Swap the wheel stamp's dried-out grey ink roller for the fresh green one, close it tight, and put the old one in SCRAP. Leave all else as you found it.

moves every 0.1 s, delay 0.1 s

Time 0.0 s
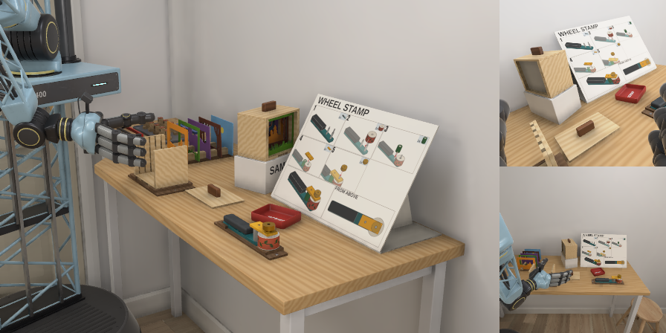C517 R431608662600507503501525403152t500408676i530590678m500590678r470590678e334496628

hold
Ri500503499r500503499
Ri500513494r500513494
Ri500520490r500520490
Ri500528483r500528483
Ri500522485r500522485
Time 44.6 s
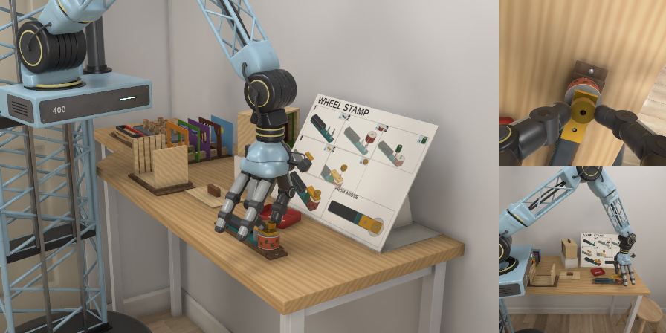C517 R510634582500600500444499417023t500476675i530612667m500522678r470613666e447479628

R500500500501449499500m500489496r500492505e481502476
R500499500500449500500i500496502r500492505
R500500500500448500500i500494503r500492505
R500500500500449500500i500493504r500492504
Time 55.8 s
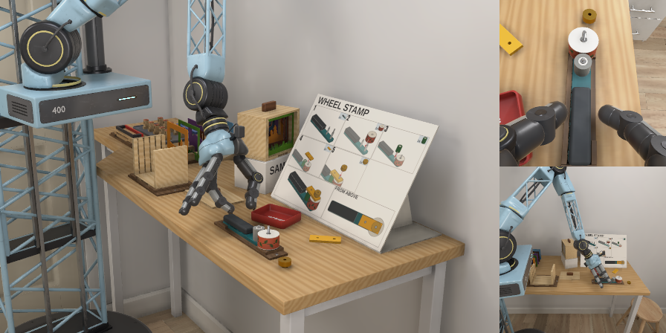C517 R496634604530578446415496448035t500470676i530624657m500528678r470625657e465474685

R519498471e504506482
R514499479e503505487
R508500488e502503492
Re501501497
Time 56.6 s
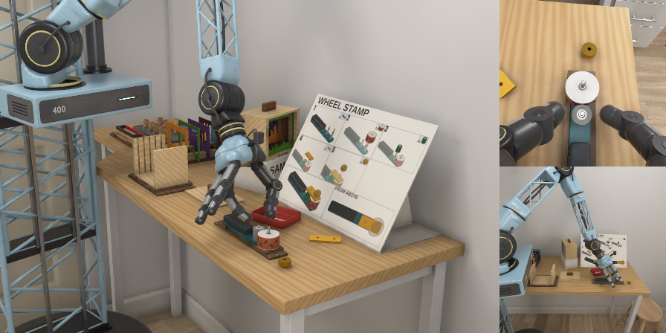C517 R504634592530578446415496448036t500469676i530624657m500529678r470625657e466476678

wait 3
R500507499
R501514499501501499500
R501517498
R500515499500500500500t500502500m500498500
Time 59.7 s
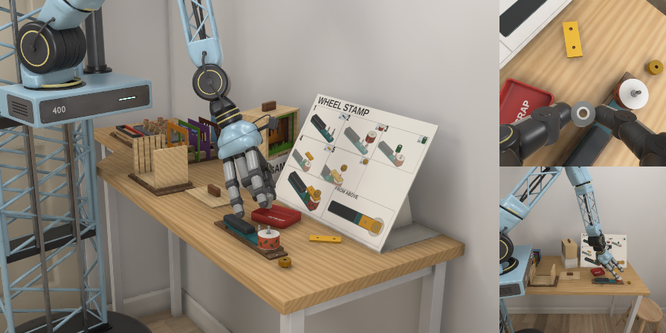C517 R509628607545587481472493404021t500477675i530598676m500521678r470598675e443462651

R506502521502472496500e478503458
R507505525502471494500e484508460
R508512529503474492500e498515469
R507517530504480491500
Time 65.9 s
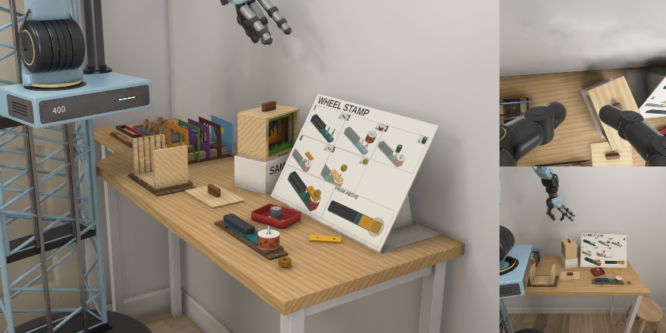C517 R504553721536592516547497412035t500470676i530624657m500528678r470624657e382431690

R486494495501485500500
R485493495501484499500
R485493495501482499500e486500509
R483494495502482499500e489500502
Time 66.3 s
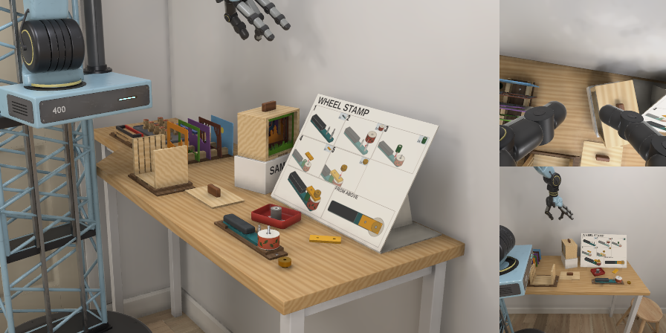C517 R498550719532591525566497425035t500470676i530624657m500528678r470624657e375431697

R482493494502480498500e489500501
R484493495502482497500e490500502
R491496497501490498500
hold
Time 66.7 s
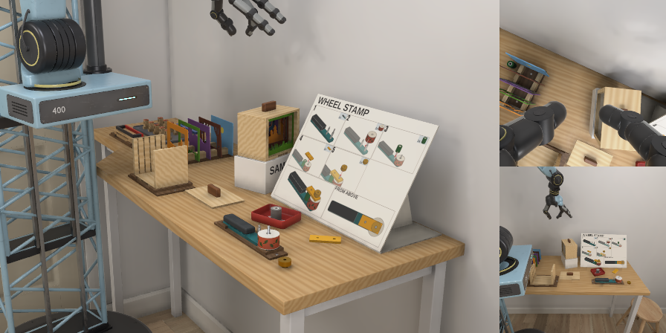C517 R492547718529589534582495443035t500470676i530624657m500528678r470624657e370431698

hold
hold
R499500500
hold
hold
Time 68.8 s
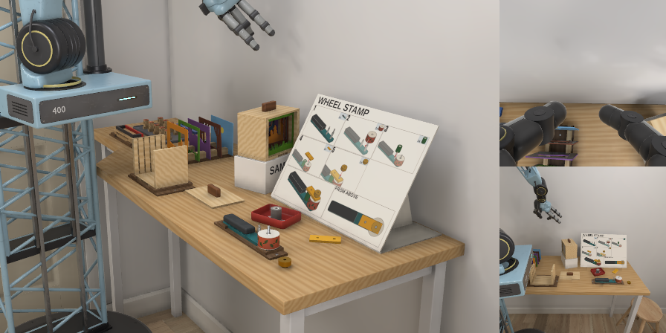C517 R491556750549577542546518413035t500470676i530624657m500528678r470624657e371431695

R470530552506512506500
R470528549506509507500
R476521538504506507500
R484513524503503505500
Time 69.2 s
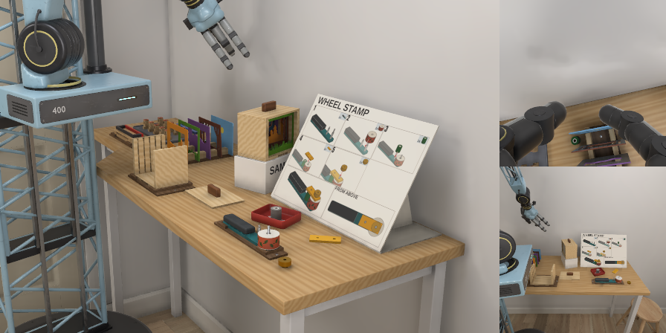C517 R479568770547578540530529409035t500470676i530624657m500528678r470624657e381431695

R488508517502502504500
R488508516502502503500
R489509517502502503500
R489510517502502504500
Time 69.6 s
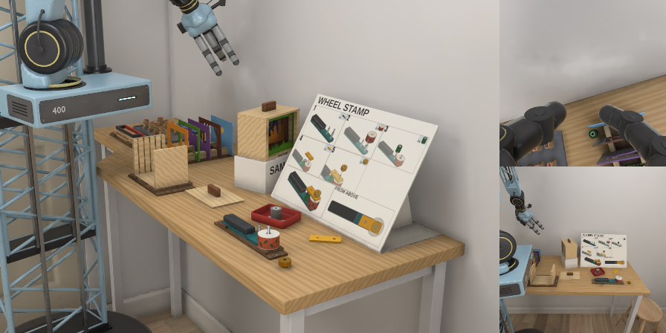C517 R474572777545580541525532409035t500470676i530624657m500528678r470624657e386432696

R484513522502503506500
R478518528501505508500
R476521532501506509500
R473527535500508510500
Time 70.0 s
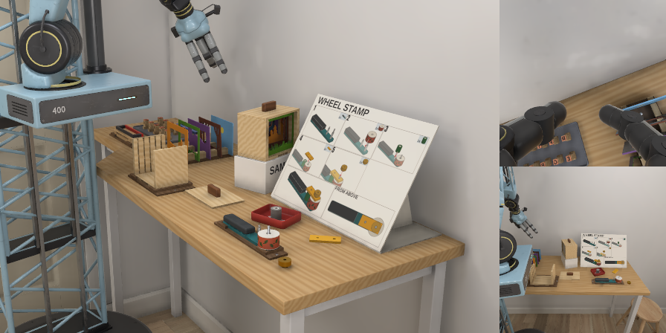C517 R466580789539583540515537408035t500470676i530624657m500528678r470624657e398434698

R470532537498511511500
R473534534496514511500
R476535529494515510500
R479536524492517508500
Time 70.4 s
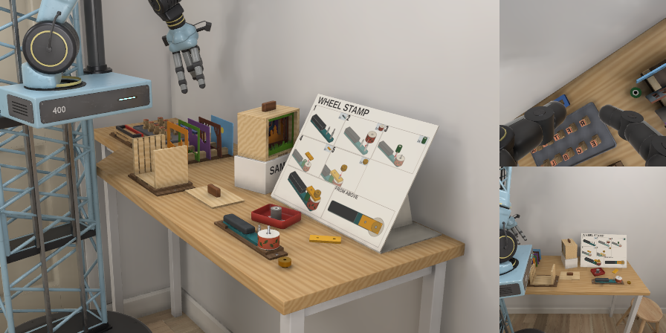C517 R454594803532591528490532406035t500470676i530624657m500528678r470624657e421444710

R484535518490519506500
R490534513489520503500
R493534509488521502500
R495533503485522499500
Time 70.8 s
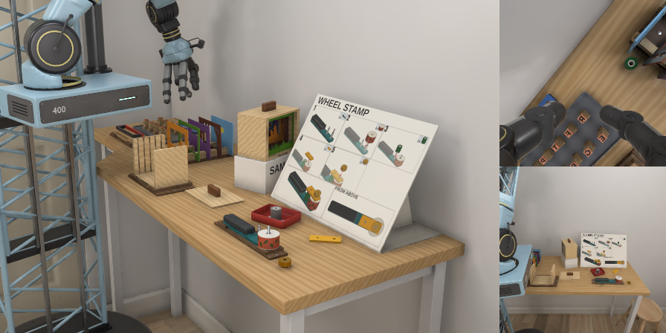C517 R449610809530595503460516410035t500470676i530624657m500528678r470624657e436458730

R500533497483524496500
R503531493482525493500
R506527488481525491500
R508524484481523490500
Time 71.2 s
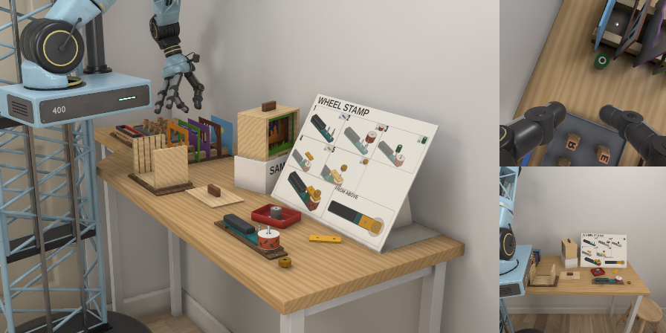C517 R450623805532589467430498429035t500470676i530624657m500528678r470624657e441475753

R509519484483519489500
R508514485485516489500
R506510487488513491500
R505508490491509493500e503522516
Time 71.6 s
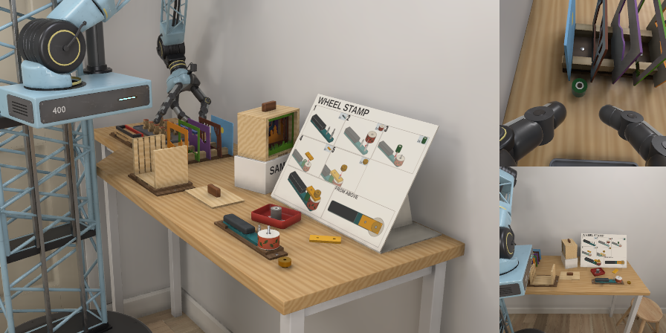C517 R453629798532574440414496450035t500470676i530624657m500528678r470624657e442489767

R503504494495504496500
hold
hold
hold
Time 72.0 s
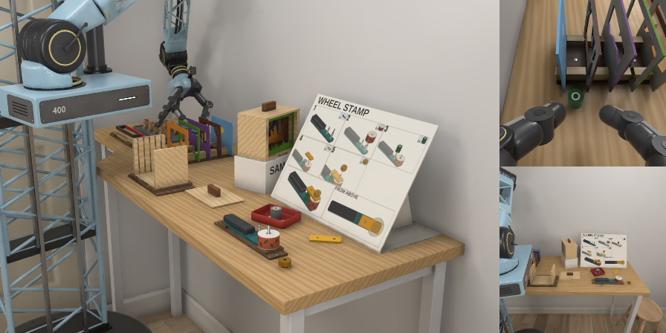C517 R454630797532570436412497453035t500470676i530624657m500528678r470624657e442492769

hold
R505509495502501501500
R510519489504502502500
R512524486504502502500
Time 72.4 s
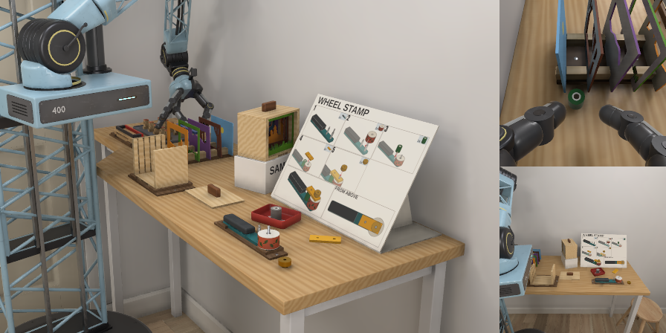C517 R456634794530572437411497454035t500470676i530624657m500528678r470624657e445494768

R511524488504501502500
R508521489503500502500
R507518490502500501500
R505512493
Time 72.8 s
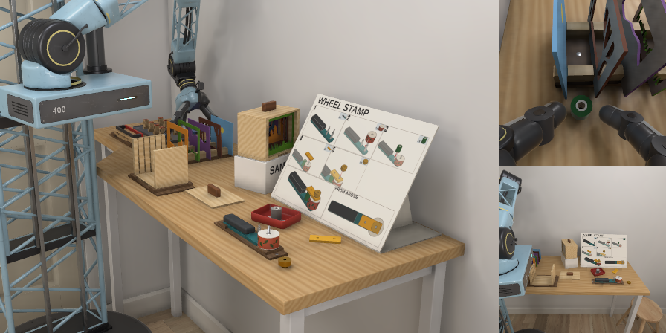C517 R460644790528575440411497455035t500470676i530624657m500528678r470624657e450498766

R503508496
R501504497
hold
hold
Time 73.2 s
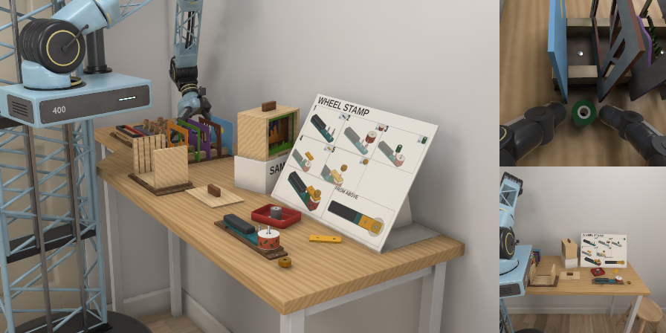C517 R461646788528575440411497455035t500470676i530624657m500528678r470624657e451499766

Rt500501500m500498500
Rt500505500m500495500
hold
Rt500505500m500495500
Rt500505500m500496500
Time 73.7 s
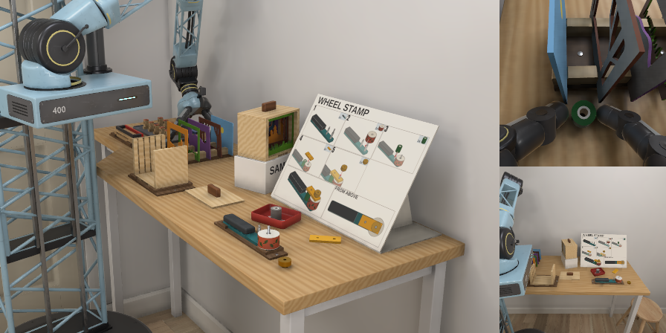C517 R461646788528575440411497455027t500474676i530624657m500524678r470624657e451499766

Rt500503500i500499501m500495499r500499501
Rt500505498i500494505m500491497r500494505
Rt500507498i500493506m500488496r500493506
Rt500507497i500492506r500492506
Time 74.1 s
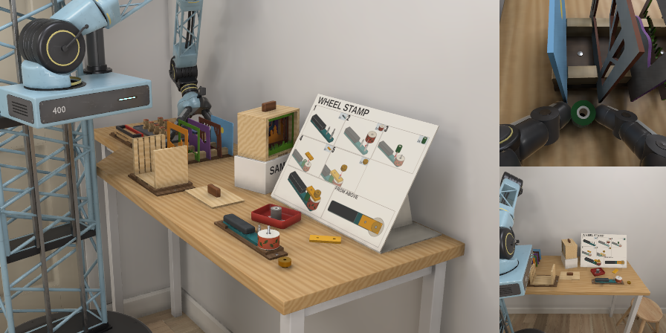C517 R461646788528575440411497455021t500476676i530621660m500521678r470621660e451499766

Rt500508497i500492506m500489496r500492506
Ri500492506r500492506
R499498502t500507498i500492505r500492505
R497496505i500492505r500492505
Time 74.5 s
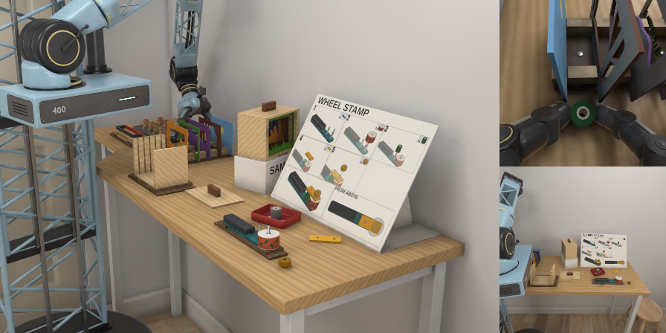C517 R461646788528575440411497455020t500477675i530612667m500521678r470612667e451499766

R495495508i500492505r500492505
R493493509i500492505r500492505
R493490510i500492505r500492505
R493486510
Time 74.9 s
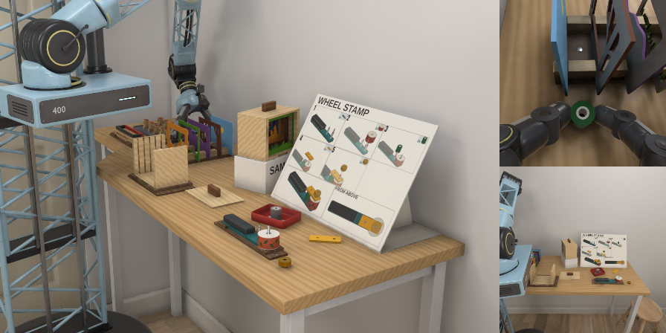C517 R458644792528575440411497455021t500476676i530602673m500520677r470602673e449498767

R494481508
R496480506
R498487503
hold
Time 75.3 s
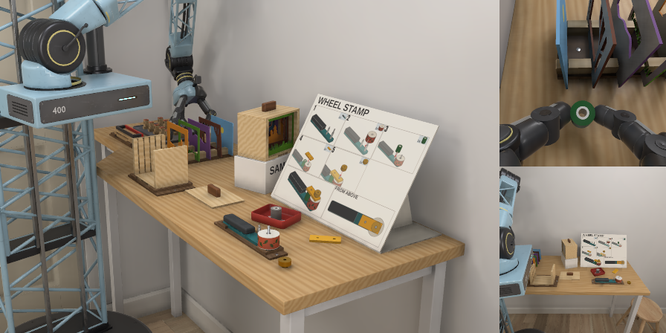C517 R456636795528575440411497455021t500476676i530598675m500520677r470598675e447493766

hold
hold
R494487502
R489474503
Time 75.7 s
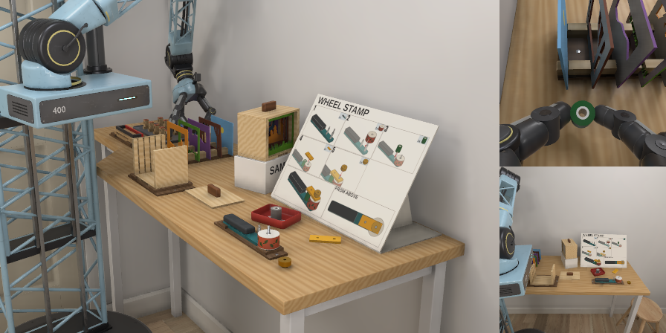C517 R456635795528575440411497455021t500476676i530598676m500520677r470598676e446492765

R487462497
R490455487
R498454474
R507458461500500500500
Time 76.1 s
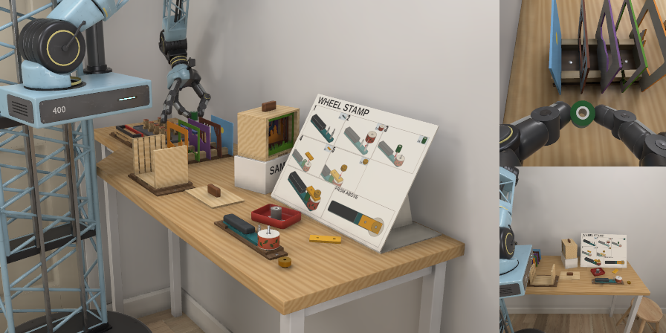C517 R451618793528575441411497454020t500476676i530598676m500520677r470598676e441477756

R514465452
R518472448499500501500
R521476447e489469459
R522478447499500500500
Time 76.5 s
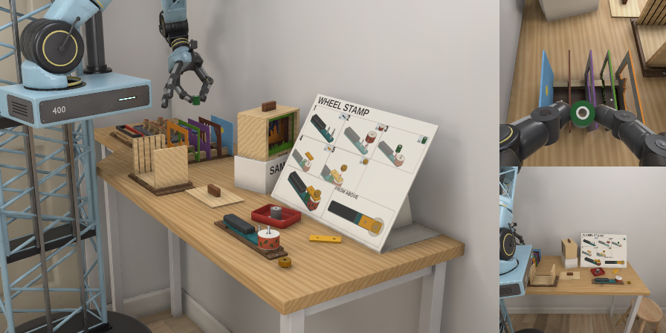C517 R458604772528576441412497454020t500476676i530598676m500520677r470598676e437461737

R521478447
R521478446
R522478446500499500500
R522478447
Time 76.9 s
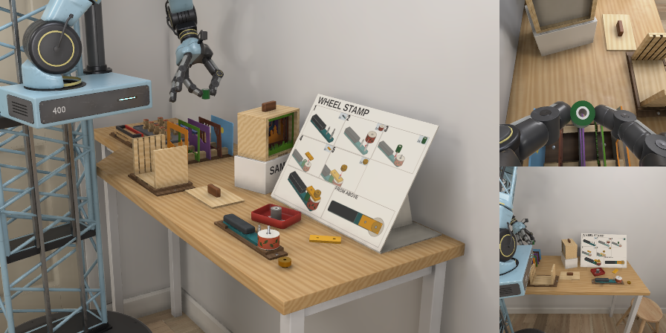C517 R467595748529576441412497453020t500476676i530598676m500520677r470598676e429449719

R521478447
R521479447
R521480446
R521482446
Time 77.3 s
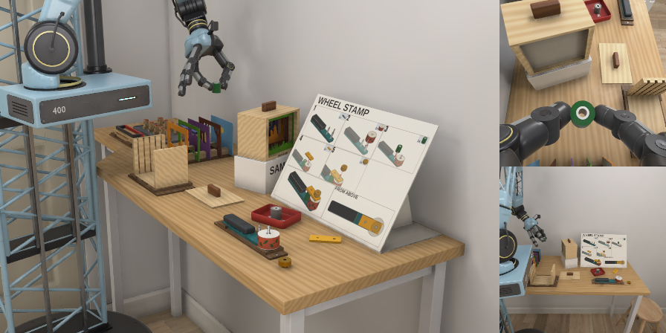C517 R477586725529576441412497453020t500476676i530598676m500520677r470598676e417441704

R520487445499499499500
R520491443
R518497442
R516503441500499500500
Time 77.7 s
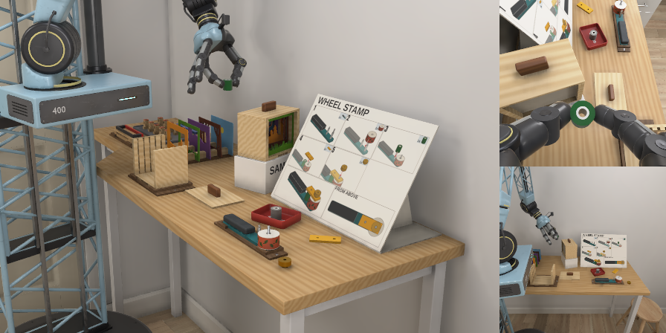C517 R485581700529575441412497452020t500476676i530598676m500520677r470598676e410437695

R515510442
R513514443
R512519443
R511522444
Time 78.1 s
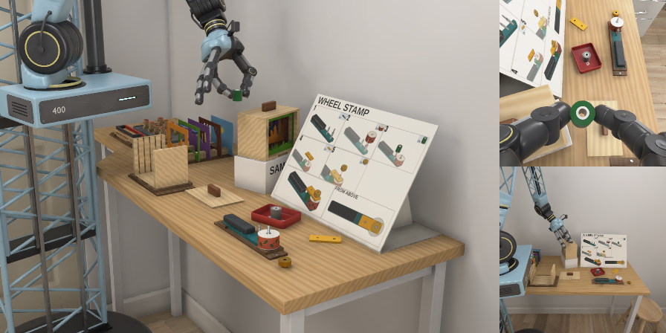C517 R491585675529576442413496451020t500476676i530598676m500520677r470598676e412438688

R510525445500499499500
R509527446
R508528447
R507529447499499499500t500508497m500490497
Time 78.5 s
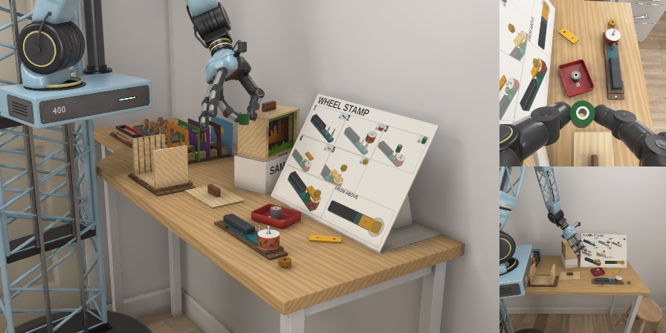C517 R496596651530576442413497451020t500476676i530598676m500520677r470598676e423443679

R507530447
R506531448
R505533449500499500500
R504534449
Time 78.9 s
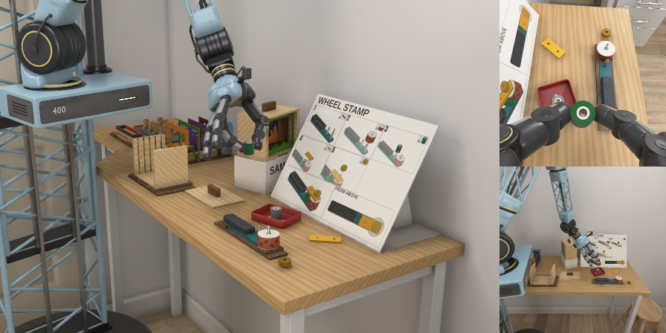C517 R498609628530575442413496450020t500477675i530598676m500521678r470598676e435452666

R504535450
R503535452e523528463
R502531458500499499500e518526466
R502525465
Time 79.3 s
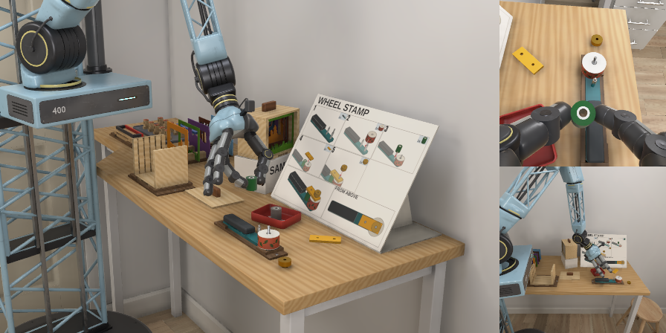C517 R500624606530576442414496449020t500477675i530598676m500521678r470598676e444463651

R502519475
R502513484
R501506493
hold
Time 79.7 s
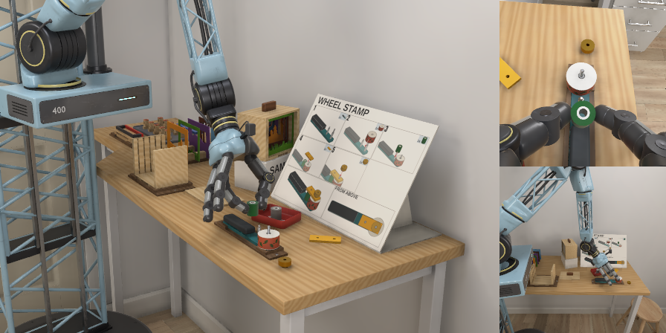C517 R500631596531575442414496449020t500477675i530598676m500521678r470598676e447468644

R500500500
hold
hold
hold
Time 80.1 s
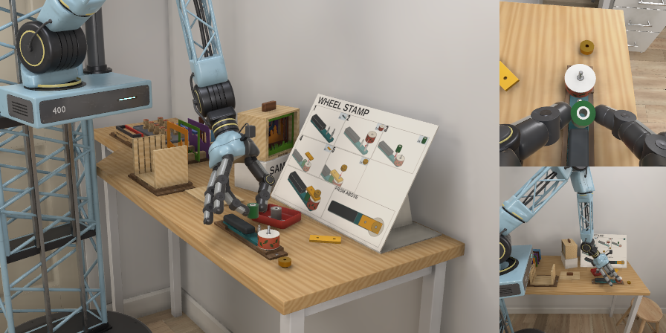C517 R500631596531575442414497449020t500477675i530598676m500521678r470598676e447469643

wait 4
R501500499
R503501497
R503501495501500500500
R503501495
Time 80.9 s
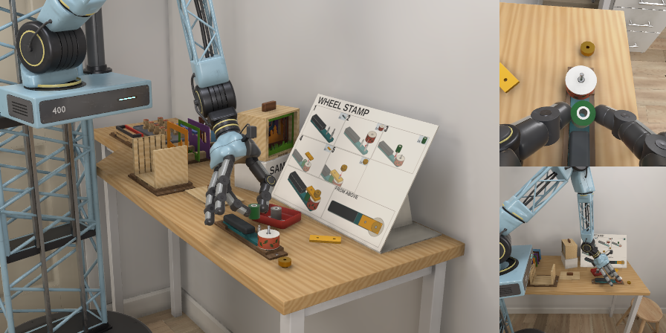C517 R501632595531576442414497449020t500477675i530598676m500521678r470598676e447469643

R503501495
R503501495
R503501495
R503501496
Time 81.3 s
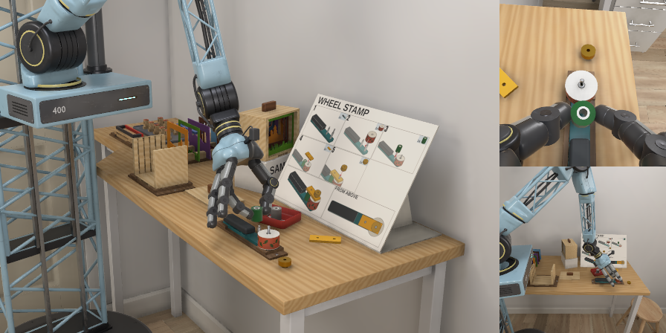C517 R503632593531576443414497449020t500477675i530598676m500521678r470598676e447470642

R503502496
R502503497
R501504498
R500504499
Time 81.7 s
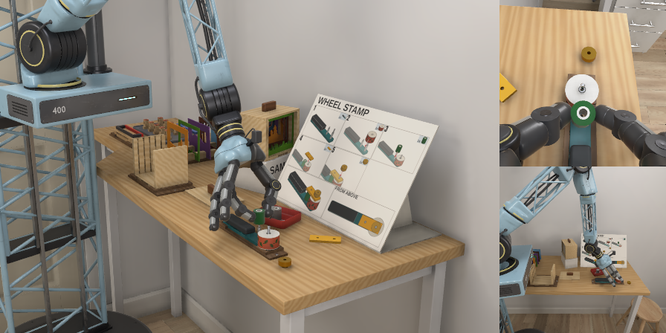C517 R504633591531576443414497449020t500477675i530598676m500521678r470598676e448471641

R500505500
R500505500
R500505500
R500506500
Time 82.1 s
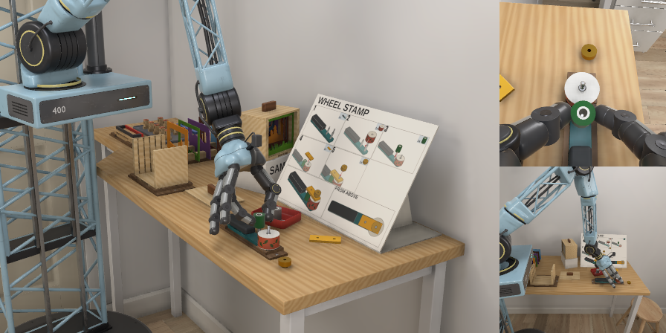C517 R504636591531576443414497449020t500477675i530598676m500521678r470598676e449473640

R500506500
R500506500
R500505500
R500505500
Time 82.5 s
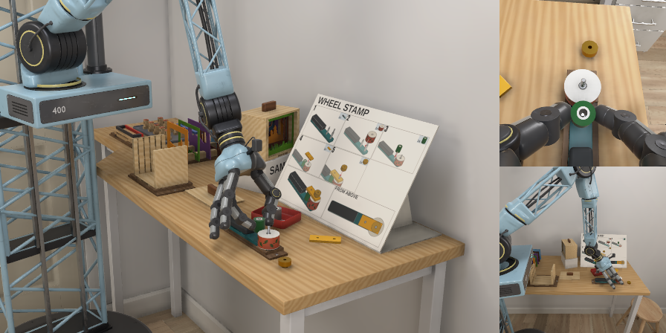C517 R504638591531576443414497449020t500477675i530598676m500521678r470598676e451475638

R500506501
R499506501
R499505500
R500506500
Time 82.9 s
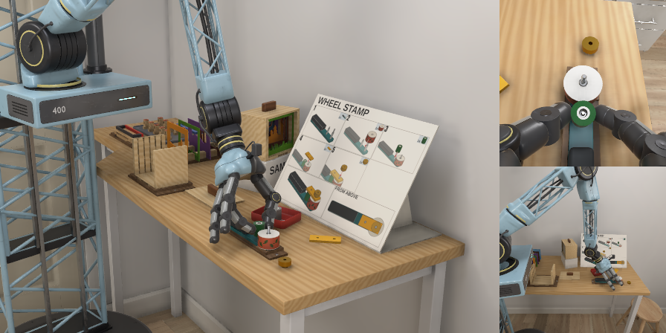C517 R504641591531576443414497449020t500477675i530598676m500521678r470598676e452477637

R500506500
R500504500t500504499m500495499
Rt500499500m500499500
Rm500501500
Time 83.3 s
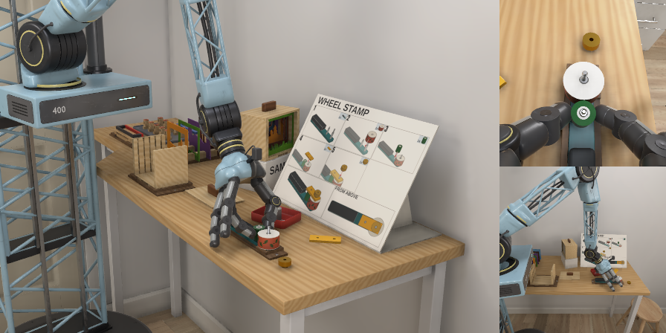C517 R504642591532576443414497449022t500476675i530598676m500522678r470598676e453479636

R500500500t500499500
Rt500499500m500501500
Rt500499500
Rt500495500i500502499m500505500r500502499
Rt500494500i500514492m500506500r500514492
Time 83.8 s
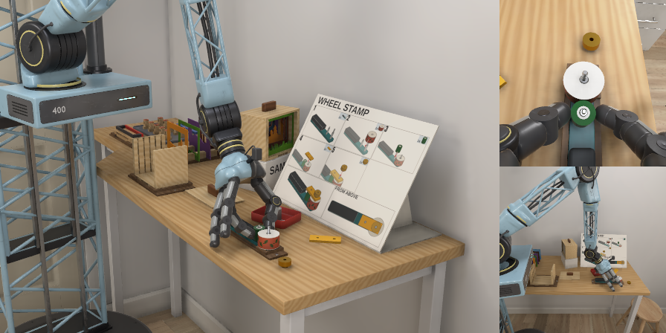C517 R504643591532576443414497449025t500475676i530598676m500523678r470598676e453479636

Ri500515491r500516490
Ri500514491r500514491
Ri500510493r500511492
Ri500509493r500511491
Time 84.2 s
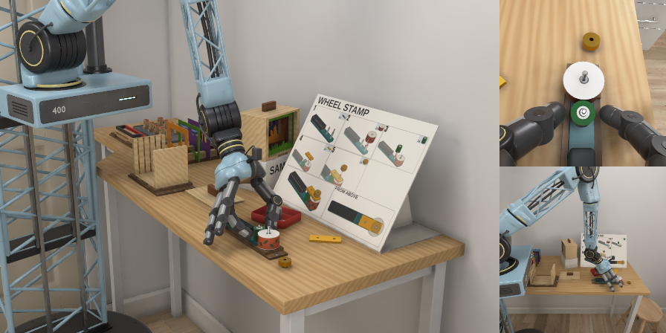C517 R504643591532576443414497449036t500469676i530614666m500529678r470614666e453479636

Rr500508493
Ri500505496
Ri500505495r500505496
hold
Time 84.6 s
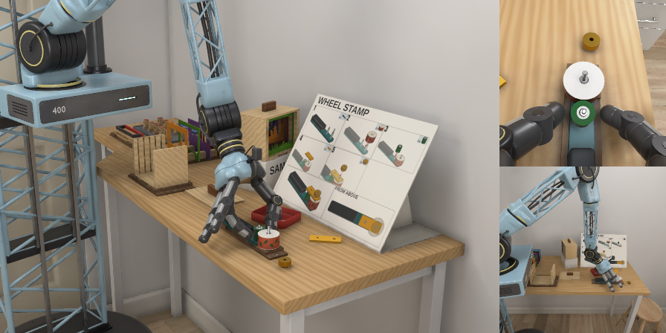C517 R504643591532576443414497449036t500469676i530621661m500529678r470620661e453479636

Ri500504496
R500495500i500503497
R500487500i500503497
R500480501501497502500
